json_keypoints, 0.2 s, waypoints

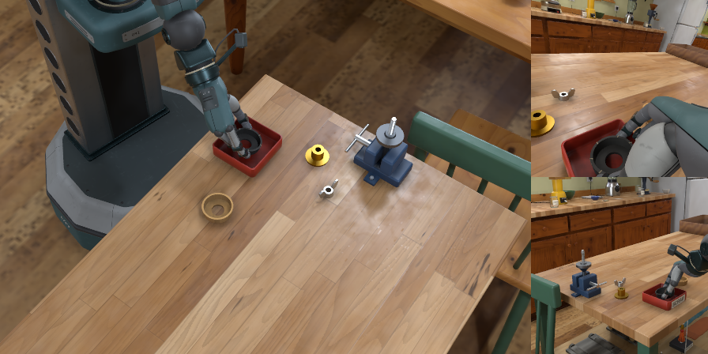R 543 -43 34, 34 37 -87, 73 -68 0, 32, tips 15 15 124, 15 78 125, 7 44 63. Camera 1205 -592 1165, -42 38 -83, 65 76 2
{"arm": {"points": [502.6, -87.5, 138.3, 524.1, -25.7, 34.5, 562.0, -60.8, 34.3], "thumb": [14.9, 14.6, 124.3], "index": [15.0, 78.3, 125.4], "middle": [6.6, 44.3, 62.9]}}

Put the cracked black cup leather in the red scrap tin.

{"arm": {"points": [502.0, -87.6, 135.2, 529.1, -30.8, 31.4, 555.9, -55.6, 31.3], "thumb": [15.3, 23.7, 123.3], "index": [15.8, 68.8, 124.4]}}
